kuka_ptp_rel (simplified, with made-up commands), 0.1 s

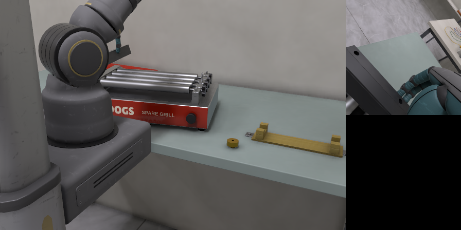R joints 27 48 68 85 -19 63 -66, 466 206 182, 5 -16 -99, -20 97 -17, 32, tips 13 15 105, 18 60 106, 4 60 106. Torso joints 543. Base. Camera -448 -441 398, 84 39 -36, 43 -90 1

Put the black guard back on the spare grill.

PTP_REL {A1 3.89, A2 0.82, A3 0.66, A4 0.11, A5 0.87, A6 1.38, A7 -3.38}
GRIP(17.2)
SET_thumb({thumb_x 0.0, thumb_y -1.1, thumb_z 0.0})
